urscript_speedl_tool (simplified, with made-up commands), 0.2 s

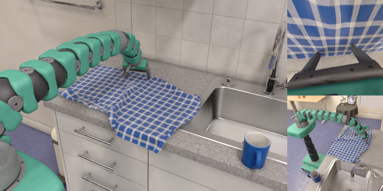R -32 696 1358, 13 86 50, -97 0 25, 100. Camera 713, 0 51 86, 100 1 0

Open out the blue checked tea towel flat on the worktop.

speedl(in_tool([0.000, 0.000, 0.000, 0.00, 0.00, 0.00]), a=5)
rq_move(24)
